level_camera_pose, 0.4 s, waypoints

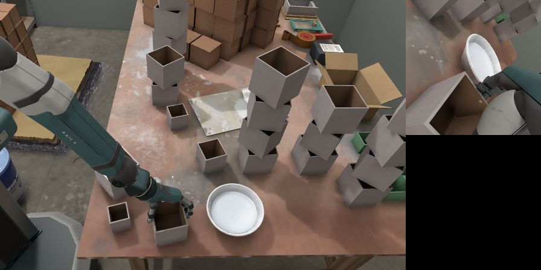R -34 831 420, 4 97 -25, 96 3 27, 95, tips 15 -9 124, 21 102 125, 4 100 125. Base. Camera 1709, 6 74 67, 100 -8 0
R491708355504597475596503527095t500500500i500500500m500500500 B500500500

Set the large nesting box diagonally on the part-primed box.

R491708355504597475596503527077t501531504i500476502m500484500
